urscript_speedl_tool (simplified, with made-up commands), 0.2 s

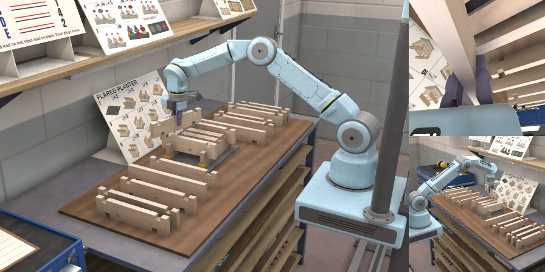R -98 634 1651, 0 100 0, 71 0 -70, 16. Base. Camera 795, 0 39 92, 100 0 0

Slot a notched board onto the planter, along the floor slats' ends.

speedl(in_tool([0.151, -0.105, 0.001, -0.01, 0.01, -0.68]), a=5)
rq_move(255)
set_base([0.000, 0.000, 0.00])
